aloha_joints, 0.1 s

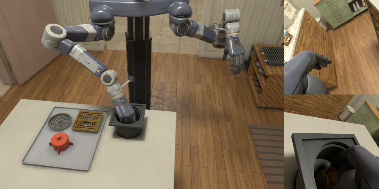R joints 43 102 -118 103 66 -30 50, 503 -123 48, -1 1 -100, 87 48 -1, 31, tips 15 15 124, 15 79 126, 6 43 74, -10 40 66, -22 40 59. L joints 93 68 -45 117 79 -102 10, 354 398 226, 0 0 -100, -100 0 0, 96, tips 15 12 123, 21 -106 124, 4 -106 125, -13 -107 122, -28 -104 102. Torso joints 563. Base. Camera 1313 -158 904, -76 10 -65, 13 99 -1
[1.620, 1.187, -0.792, 2.050, 1.372, -1.787, 0.170, 1.00, 0.015, 0.012, 0.123, 0.021, -0.106, 0.124, 0.004, -0.106, 0.125, -0.013, -0.107, 0.122, -0.028, -0.104, 0.102, 0.742, 1.787, -2.058, 1.804, 1.146, -0.528, 0.877, 0.33, 0.015, 0.015, 0.124, 0.015, 0.079, 0.126, 0.006, 0.043, 0.074, -0.010, 0.040, 0.066, -0.022, 0.040, 0.059, 0.563, 0.000, 0.000, 0.000]

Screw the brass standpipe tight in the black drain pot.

[1.622, 1.184, -0.795, 2.052, 1.369, -1.785, 0.168, 1.00, 0.015, 0.012, 0.123, 0.021, -0.106, 0.124, 0.004, -0.106, 0.125, -0.013, -0.107, 0.122, -0.028, -0.104, 0.102, 0.771, 1.771, -2.054, 1.744, 1.472, -0.439, 0.373, 0.33, 0.015, 0.015, 0.124, 0.015, 0.079, 0.126, 0.006, 0.043, 0.073, -0.010, 0.040, 0.066, -0.021, 0.040, 0.059, 0.564, 0.000, 0.000, 0.000]
